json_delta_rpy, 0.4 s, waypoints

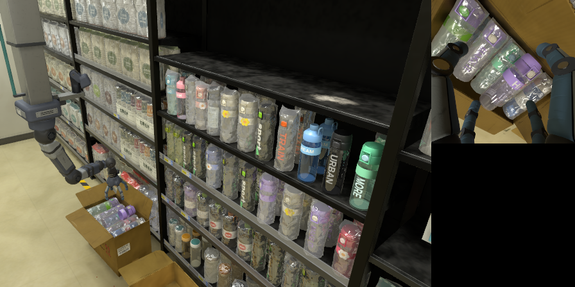R 397 63 468, 10 2 -99, -4 -100 -3, 134, tips 0 -76 148, 74 0 148, 0 74 148, -74 0 148. Base. Camera -550 -1759 1768, 66 62 -42, 70 -72 2

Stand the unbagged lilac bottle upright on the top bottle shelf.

{"arm": {"position": {"x": -24.8, "y": -31.3, "z": -6.1}, "rotation": {"roll": 1.7, "pitch": -2.2, "yaw": -16.4}, "grip": 0.91, "thumb": {"thumb_x": 0.0, "thumb_y": -1.8, "thumb_z": -1.1}, "index": {"index_x": 4.3, "index_y": 0.0, "index_z": -1.8}, "middle": {"middle_x": 0.0, "middle_y": 4.3, "middle_z": -1.8}, "ring": {"ring_x": -4.3, "ring_y": 0.0, "ring_z": -1.8}}, "base": {"forward": -0.1, "left": 0.1, "turn_left": 0.0}}
